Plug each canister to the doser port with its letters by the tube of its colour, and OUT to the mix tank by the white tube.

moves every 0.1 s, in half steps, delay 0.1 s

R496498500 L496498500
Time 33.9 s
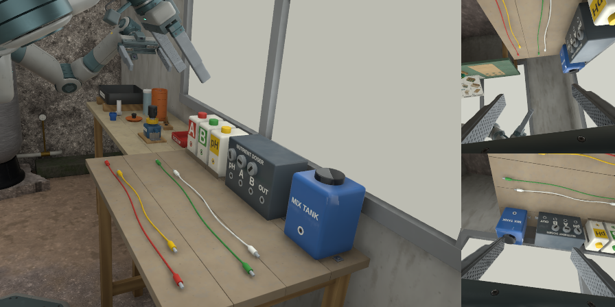C520 R482535477553579529451500587128e435501375 L437550583548542422585502553128e339576638

B499496498
B498486494
B496472489
B494459484
B492449480
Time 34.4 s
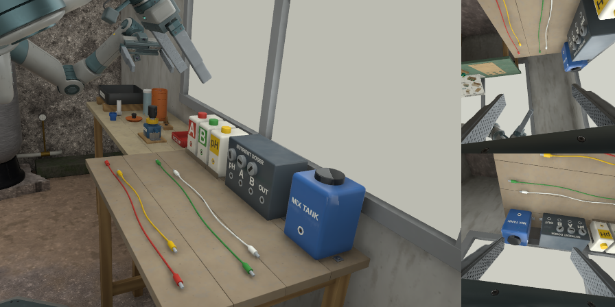C520 R484534468554580527454501589128e436501368 L441550576546541421586502551128e344576633

B491443477
L500498496 B490441476
R496498500 B490443477
B491448479
B493457482
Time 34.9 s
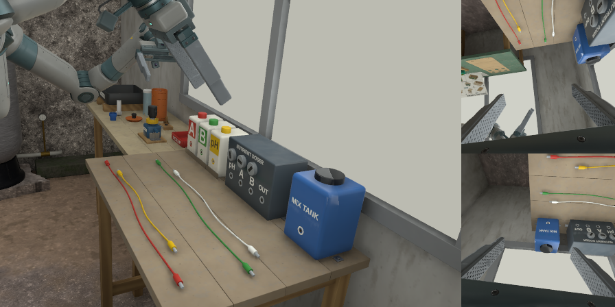C520 R496535425556580524461500592128e438501334 L462550536539542418590502544128e368576605

B495469487
B497482492
hold
hold
hold
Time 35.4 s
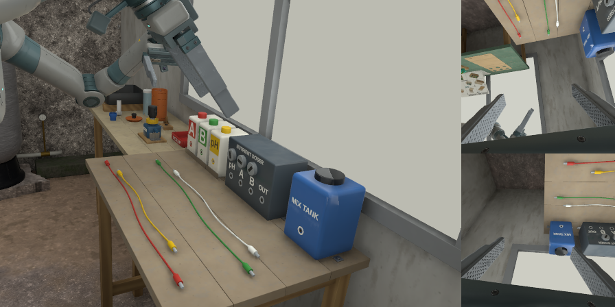C520 R499535410557579522464500593128e439502316 L468550522536542417591502541128e379576590

hold
hold
hold
hold
hold
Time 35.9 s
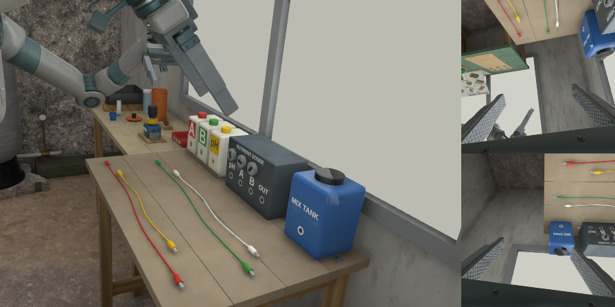C520 R499535410557580522464500593128e438501316 L468550522536542417591502541128e380576590

hold
hold
hold
hold
R510516511497490504494 L496514509507500505494
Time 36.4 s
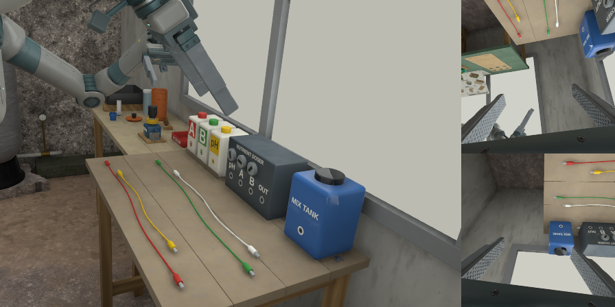C520 R499535410557580522464500593128e438501316 L468550522536542417591502541128e379576590

R522536525494478505486 L498530522517500511486
R536564540489466510500 L497548533525500518500
R544580545489460513491 L500554538529500521491
R542596550487460514500 L498558539532500522500
R537604553485460515492 L496556540532500522492
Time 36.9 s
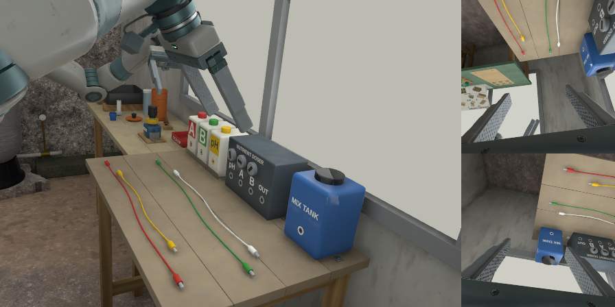C520 R506546417546585527446502584105e447512320 L468558527531557424591505541105e381571593

R527606560480462513500 L494554539532500522500
R522602568476464510492 L494554539532500522492
R517592575472464508500 L495554539533500521500
R516582578470464507492 L496554536534500523492
R514574574471464504500e568548609 L495554534533500521500e529460503
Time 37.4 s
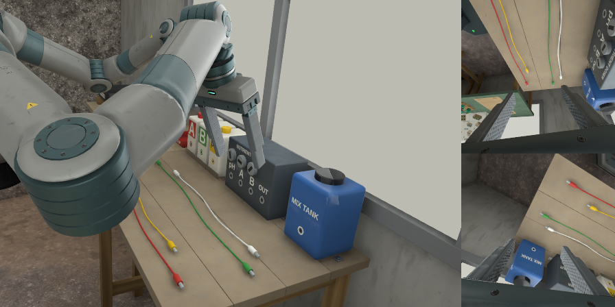C520 R513571432528593522422509561081e469544344 L468572536518580443590510543081e385561596

R513572568470466502492e559526596 L496554536533498521492e524452508
R513572559471466501500e549506581 L495556539533498521500e522454507
R513572554471464501492e542510580 L494558539533498521492e522454504
R514576549471464501500e534518577 L494560539533498519500e524456503
R515578546472464503491e530524579 L496562540534498518491e525456500
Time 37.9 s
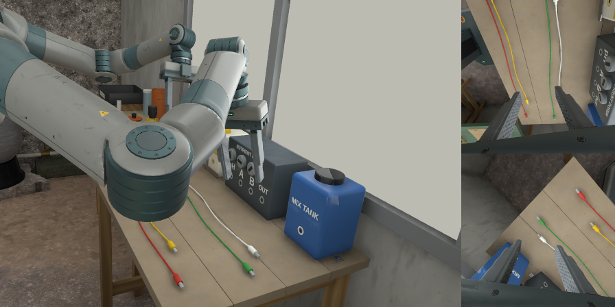C520 R516586445522597509409517538065e479547360 L468584544506593463588513547065e389554597

R516580544472464503500e530514575 L494564541534498518500e527460495
R515578542473464505492e527508574 L494564541534498518492e532458492
R515574542473464505500 L494564541534498518500e533468485
R513570543473464505492 L495564543536498517492e535478480
R511566546471464504500e522514594 L495566543535498515500e537478476
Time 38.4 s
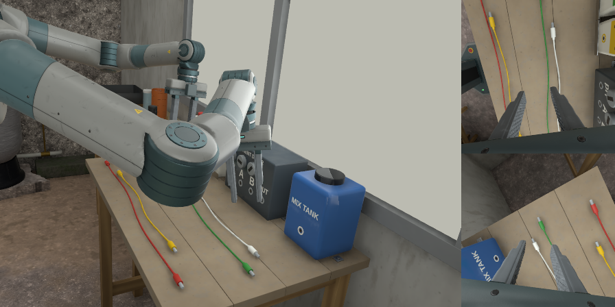C520 R521604454517598493402518507040e485551376 L468598553493599488585512551040e395545596

R510564549471466504500e524500598 L495566546535498515500e540482472
R508560550468466503500e521496604 L495568547535498515500e540492468
R509556547468468503500 L495570547535498515500
R505558545467468501500 L496572549535498515500
R504558543467468501497 L496574549537498515497
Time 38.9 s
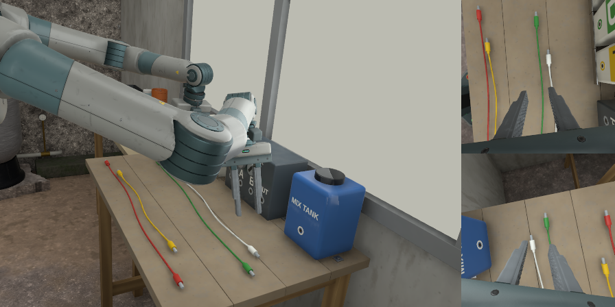C520 R523619465517595474403511478040e490552397 L468614563481597514583508555040e403542590

R504558538467468501497 L497576551537500515500
R506556533469468501500 L496576552536500513500
R505548527473472500500 L493566547532500510500
R504536521479478499500 L493550538526500507500
R501518511486488498500 L496526522515502503500
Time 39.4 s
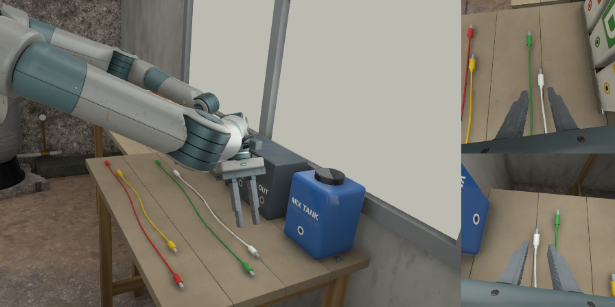C520 R525631472523587457411502455037e489556418 L467631574471587539582502558037e410548580

hold
L498500501
hold
hold
R500498500
hold
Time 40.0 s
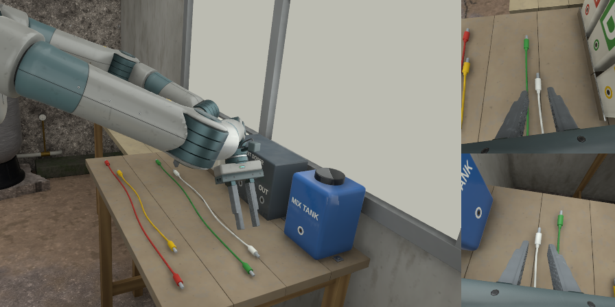C520 R525633473526585454413500451037e489556423 L467633576470585543582500557037e411550577

L496498500
L495498498
hold
hold
hold
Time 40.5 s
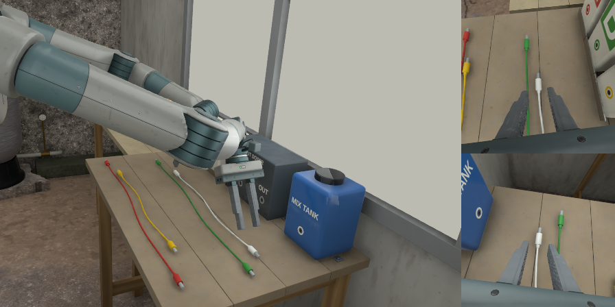C520 R526633473526585454413500451037e489556423 L467633576470585543582500557037e411550578

R502520490 L492520511500504500497
R505542479500498500500 L484542522500510500500
R509560470 L478558532500512500495
R511558469502498499500 L478558532502514499495
R511546474 L483546527
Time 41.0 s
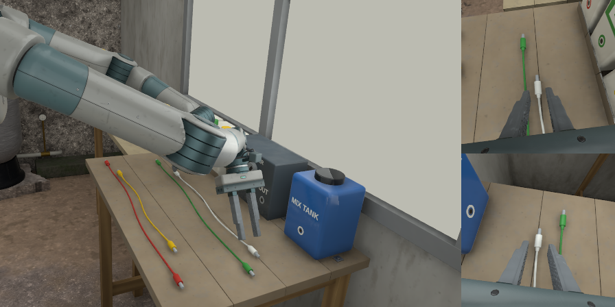C520 R527641470526585454413500451037e488559422 L465641580472585544585500552029e409553579

R508532480 L486534516
L493516508
R500506496
R499500498
R499500498500500500463 L496500502500500500471
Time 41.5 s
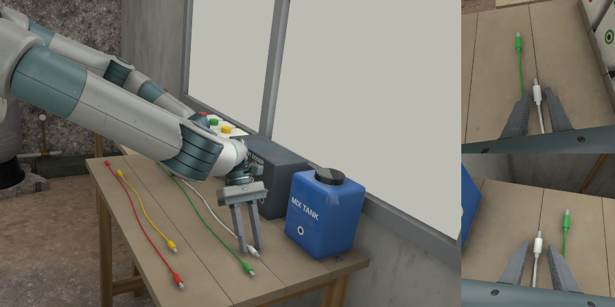C520 R529646467526585455413500451037e487562420 L463646583474585546587500550029e407556580

hold
hold
hold
R498498501500498500500 L499496498499502498500
R498492501500490500500 L504474491498510496500
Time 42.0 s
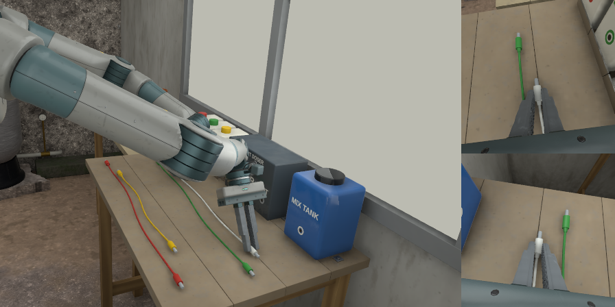C520 R529646466526585455413500451013e487562420 L463646583474585546587500550013e407556580

R499484503498478501500 L511448483497520495500
R499472503498468501500 L519420472499532494500
R498464505498460501500 L525412458498538492500
R499460507498456501500 L539422441497544490500
R501458506496456502500 L549442429497544490500
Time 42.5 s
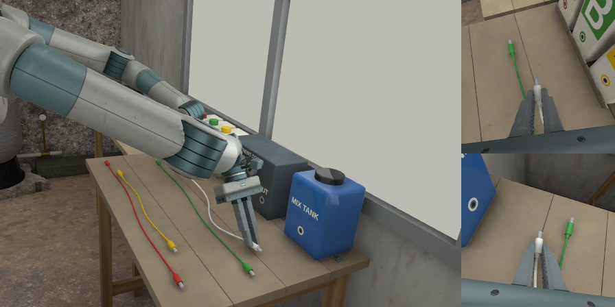C520 R529642467534585460425499434013e488559416 L467633577488587548595496531013e405548585

R503456505496456502500 L557468418498544492500
R505456506496456500500 L563484413498544492500
R508458503497456499500 L564494410497546490500
R511458503498456501500 L564496410496546488500
R516460496496456502500 L564496410496546488500
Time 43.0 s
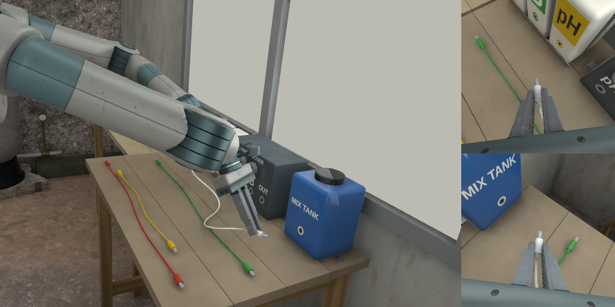C520 R531632468547584473455497411013e491550406 L481628557512588547599489494013e412543580

R522464495496454502500 L562498411497544490500
R528474488496454502500 L562498411497544490500e524506465
R533484485498456501500 L565498412497544490500e521508467
R536494488498456501500 L565498412496546488500
R538502491497456499500 L564496410496546488500
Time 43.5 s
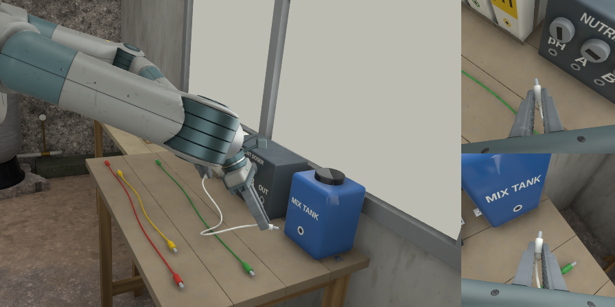C520 R537627466552584489488494401013e492543394 L496628537533587537591482462013e418544572

R538508498497454499500 L562496411496546488500
R536512504497454499500 L562496411496544488500
R533516507498454501500 L564498415497544490500
R530518509498456501500 L566502418497546490500
R526518511498456501500 L574514434497546490500
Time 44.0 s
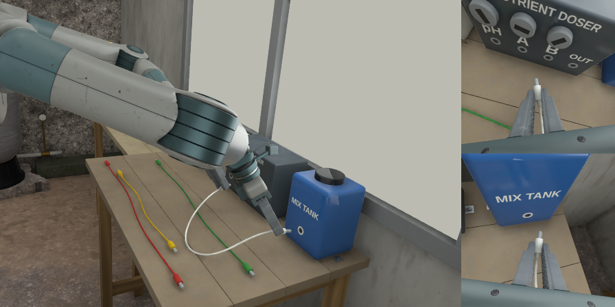C520 R546631467553585505522492403013e491541386 L510628518549584521571475434013e422544564

R522516511497456499500 L579526452496544488500
R517512511497460499500 L572534483497540490500
R510508511498468501500 L556534504495534491500
R505504506500480500500 L532524513
R499500503500490500500 L513510511498510496500
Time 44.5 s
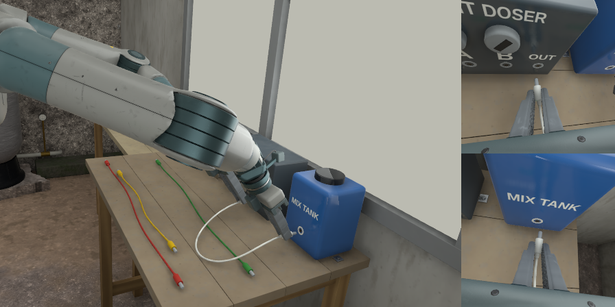C520 R550634468550585518547491412013e491540384 L524634512558582504549470418013e424547559

hold
R497496499 L496498502
hold
hold
hold
R496496502
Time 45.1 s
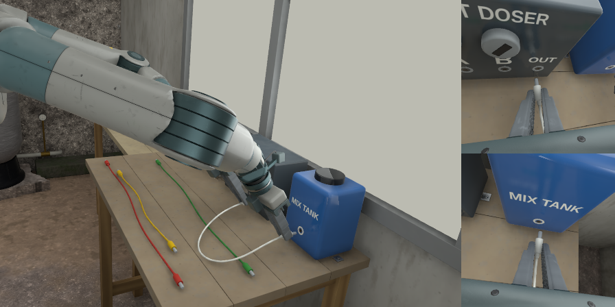C520 R550634469549585519549491413013e491540383 L525635513558581503547469417013e423548560

R494494501
hold
hold
hold
R492516502504500503500 L496498502
R488536502509500504500
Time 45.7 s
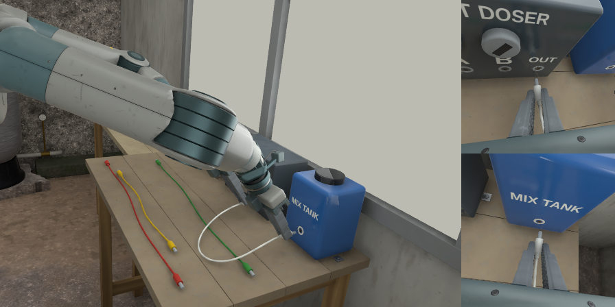C520 R550634469549585519549491413013e491540383 L525635513558581503547469417013e423548560

R486550503513500507500
R489552501513500507500
R492540502509500504500
R494530501504500503512
hold
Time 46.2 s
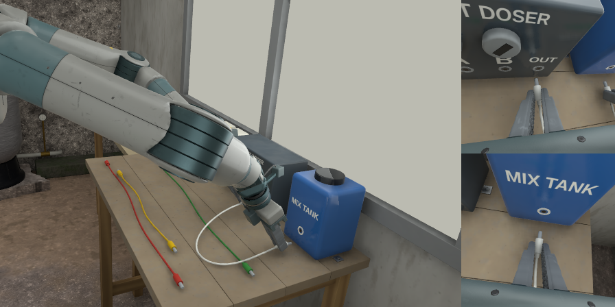C520 R548644469546585526549500413014e489546382 L525635513558581503547469417013e423548560

R496506500500500500500
hold
hold
hold
R498498501
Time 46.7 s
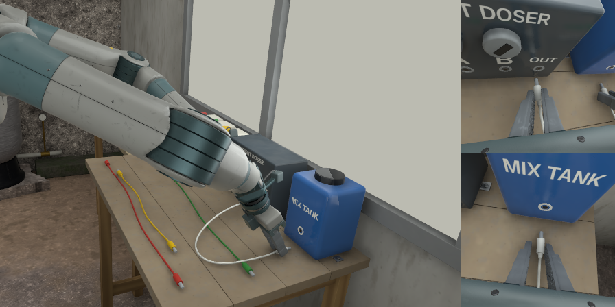C520 R548646469545585526549500413025e489547383 L525635513558581503547469417013e423548560

hold
hold
hold
hold
R505500504
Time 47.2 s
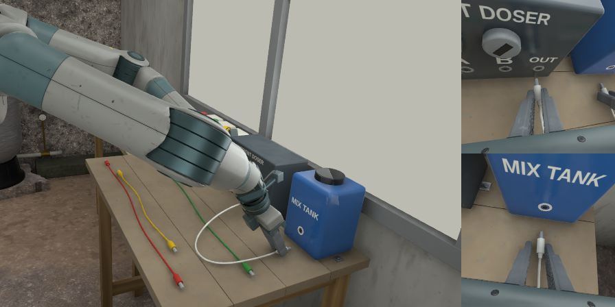C520 R548646469545585526549500413025e489547383 L525635513558581503547469417013e423548560

R511502508
R509502509
R506500508
R502500504
R501500502501500497475
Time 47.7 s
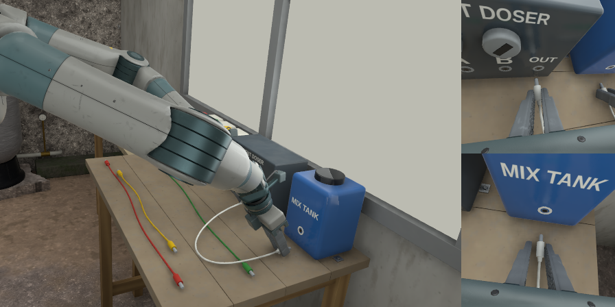C520 R550646470545585526549500413025e489547384 L525635513558581503547469417013e423548560

hold
hold
hold
R497496499
R499474498495500498500
R499448498491500496500
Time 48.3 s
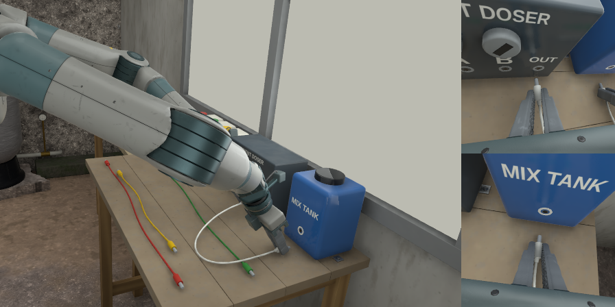C520 R550646470546585526550500413013e489547384 L525635513558581503547469417013e423548560

R500430496487500493500
R499432489487500493500
R500452491490500494500 L496496500
R499476494
hold
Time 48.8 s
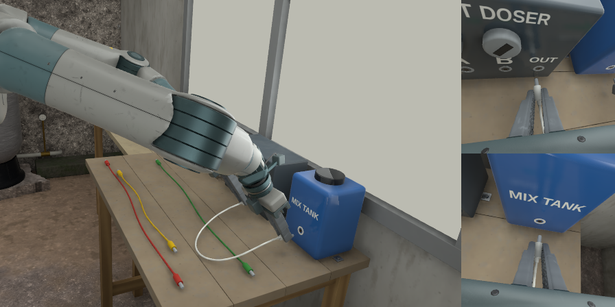C520 R550634469549585520549491414013e490541383 L525635513558581503547469417013e423548560

hold
hold
R503496510504500495500 L509494500
R508496520507500492500 L520492499
R512496523 L526492502
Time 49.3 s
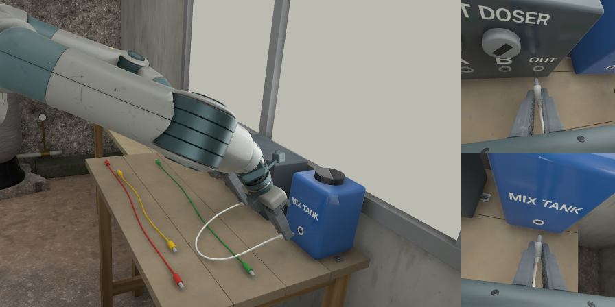C520 R551634469550584519549490414013e491541383 L526635513558581503547469417013e423548560

R515496519502500495500 L523494506
R516496514 L520496512
R515496512 L516496514
R514496510 L514496513501498497500
R512496510 L514496513
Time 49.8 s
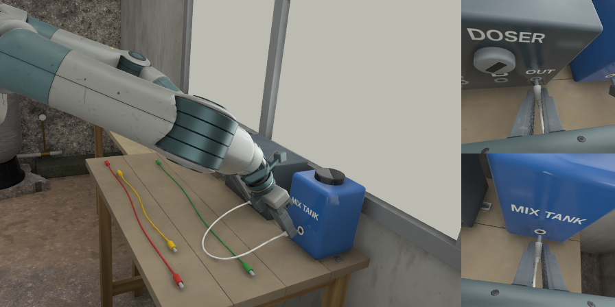C520 R554634473553582521549491413013e491542386 L531634514558581503547469417013e425548556

R514496509502500499500
R516496510501500497500 L510496511
R516496510
hold
R516496510503500496500
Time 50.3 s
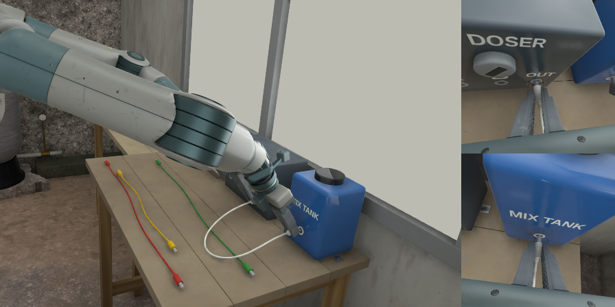C520 R556634473553582521549491413013e491542388 L532634515558581503547469418013e425548554

hold
hold
R500498500501500497500
R486498494
R480496492
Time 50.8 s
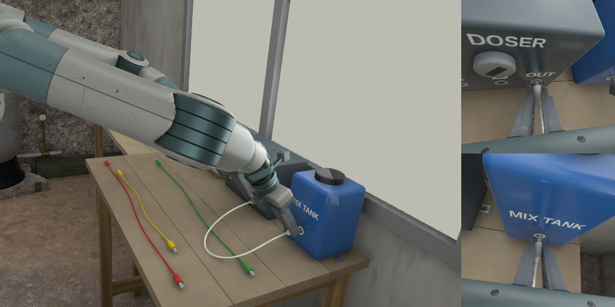C520 R556634473553582521549491413013e491542388 L532634515558581503548469418013e425548554

R480494492
R494492497
R505494504
R511498508
R512498510
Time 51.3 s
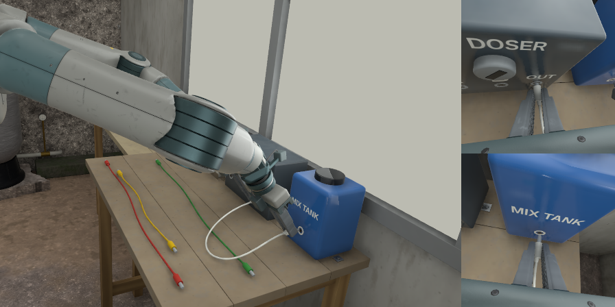C520 R555633473553582521549491413013e491542387 L533634515558581503547469418013e425548555

R514496509
R516496510502500499500
R516494510
hold
hold
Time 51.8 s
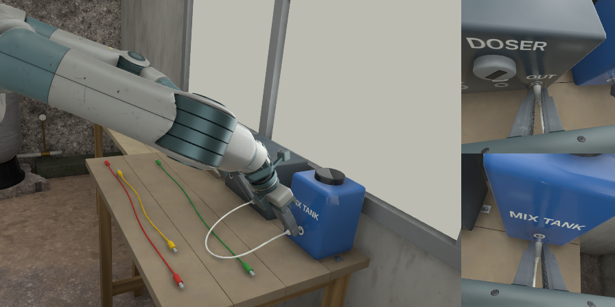C520 R556633473552583522550491414013e491542388 L533634515558581503547469417013e426548554

R500496500
R485496492500500496500
R481500490
R480506492
R495506498 L502496508
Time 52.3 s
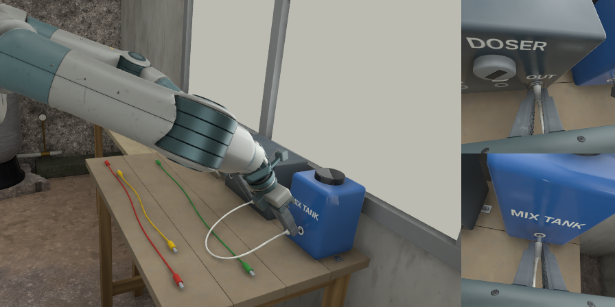C520 R555633473553582522550490414013e491542386 L533634515558581503547469418013e425548555

R505502506
R511500508
R512498510
R514496509
R514494510502500499500
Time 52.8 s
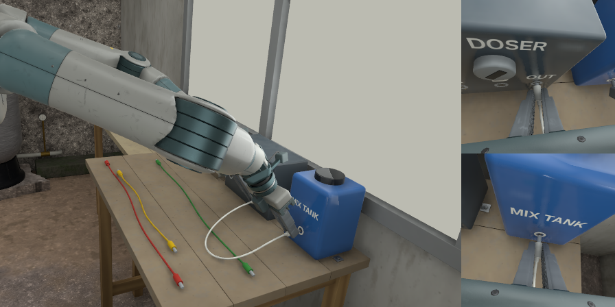C520 R556634473553582521549490414013e491543388 L533634515558581503547469417013e425548555

R513494507
hold
hold
R506496503
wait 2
R509496504 L504496507
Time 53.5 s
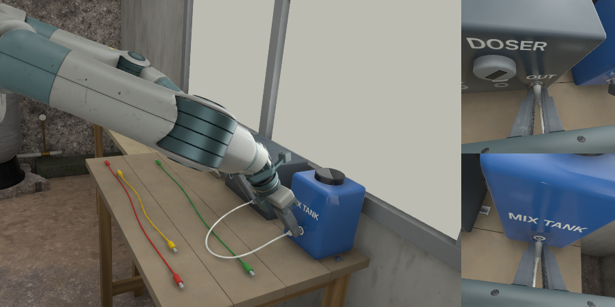C520 R557634474553582522550491414013e491543388 L533634515558581503547469417013e425548555

R513496507 L508496511503498496500
R522496511508502498500 L516496518508498498500
R530494514512502498500 L526494525513498500500
R532494515516500501500 L531494529519498501500
R537494515519500501500 L536494531520498499500
R538494516519502501500 L537494532521498498500
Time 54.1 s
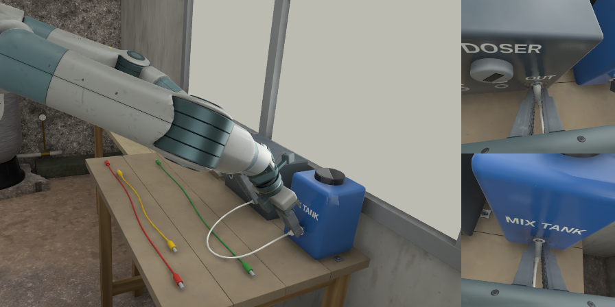C520 R558634475550582527550498413013e491543388 L533634515555583508548476416013e428547548

R540494515518504500500 L538494534521498498500
R537494515518504500500 L537494532520498499500
R528494510516502501500 L530494527518498500500
R510496502510502502500e497496486 L508496511512500501500
R490498494504500503500e499488480 L493498499505500502500
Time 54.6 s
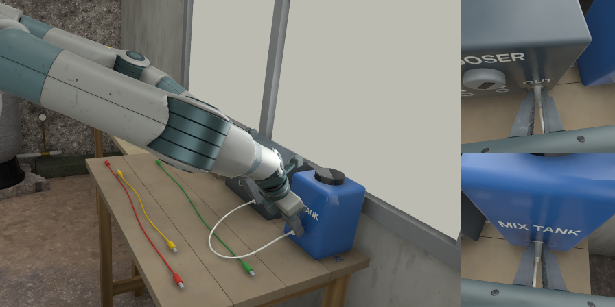C520 R559634475546582535549509414013e490544386 L535634516551585516549487414013e430547541

R486498494501500502500e498490483 L489498497
hold
hold
R489498497 L491498500
hold
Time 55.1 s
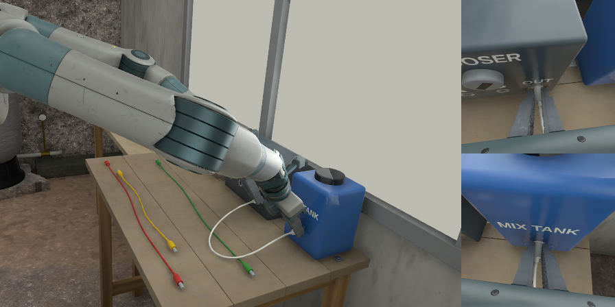C520 R559634475545582536549511414013e491542384 L535634516550585518549489414013e431545543

hold
hold
R495498498 L496498500
R498498501498500501519 L499498503501500502519
R498498501 L499498503
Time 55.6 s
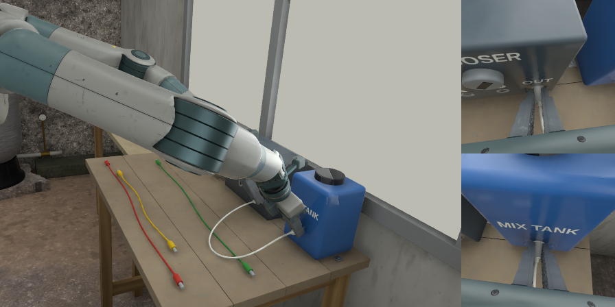C520 R559634475545581537549512414013e490542383 L535634516550584518549489414013e430545543

R498498501 L499498503500500500500
R499498503
R498498501500502500500 L494494501500498500500
R492490497500510500500 L475474495500490500500
R485484492499520503500 L450452490501480502500
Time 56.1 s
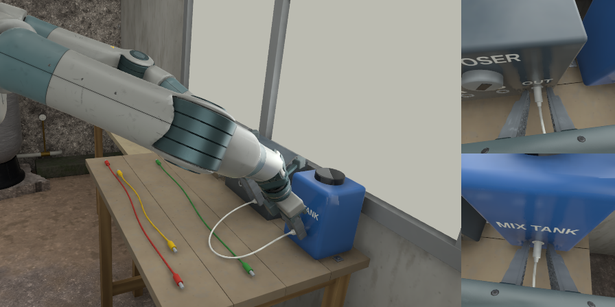C520 R559634475545582536549511413032e490542384 L535634516550585518549490414032e431545542

R477476487499532503500 L420444503501468502500
R473472483496540502503 L405448525499460503500
R467472479496546502500 L398470555500456504500
R464472478496546502500 L402488576500454504503
R460476476496546502500 L406504588500454504500
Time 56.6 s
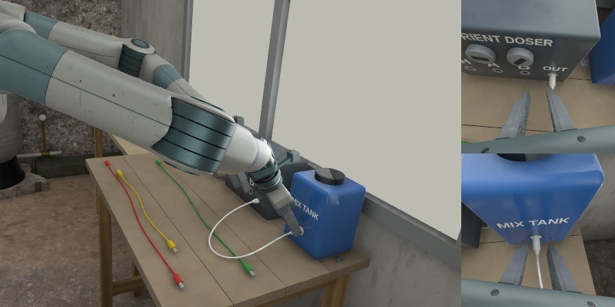C520 R554629472551583522524511403035e490542384 L517625521542585531570491429032e428537555

R459480474496546502500 L409508593500454504500
R458486475497546504500 L409510593500454504500
R455492474497546504500 L409508593502454504500
R454498477496546505500 L409508590502454504500
R454502477495546503503 L409508590503454505500
